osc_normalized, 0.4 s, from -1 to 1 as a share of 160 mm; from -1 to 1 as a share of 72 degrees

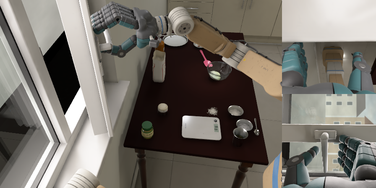R 673 -330 1530, 91 41 -1, 2 0 100, 62, tips 0 -45 180, 43 43 183, 14 43 183, -14 43 183, -43 43 183. L 633 83 1064, 0 0 -100, 0 -100 0, 156, tips 0 97 180, 43 -93 183, 14 -93 183, -14 -93 183, -43 -93 183. Camera 390 362 1937, 18 -72 -67, -98 -19 -5

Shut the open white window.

[0.351, 0.123, 0.014, 0.002, -0.008, -0.159, 0.19, 0.000, 0.000, 0.000, 0.000, 0.000, 0.000, 0.000, 0.000, 0.000, 0.000, 0.000, 0.000, 0.000, 0.000, 0.000, 0.002, 0.006, -0.002, 0.000, 0.000, 0.000, -1.00, 0.000, 0.000, 0.000, 0.000, 0.000, 0.000, 0.000, 0.000, 0.000, 0.000, 0.000, 0.000, 0.000, 0.000, 0.000]
